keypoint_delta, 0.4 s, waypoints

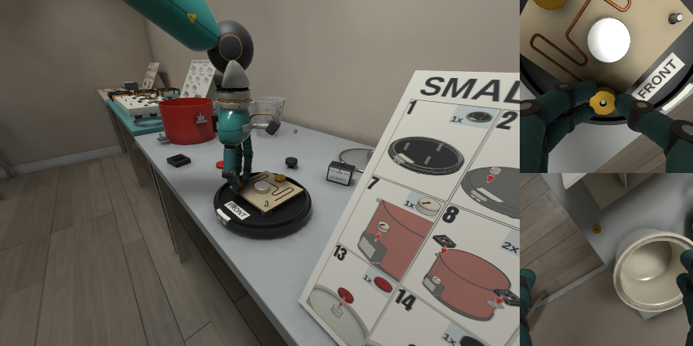R 498 -28 -41, 0 100 0, -16 0 99, 126, tips 0 -75 146, 12 74 147, -12 74 147. L -46 217 365, 0 100 -1, -22 -1 -98, 16, tips 0 16 144, 12 -16 146, -12 -18 146. Base. Head 36 29. Camera 273, 0 48 88, 100 0 0

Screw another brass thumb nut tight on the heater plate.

R499501500501500501501501501 L497499502491501523511501472t500493497i500506498m500507498 B500500500 E500500
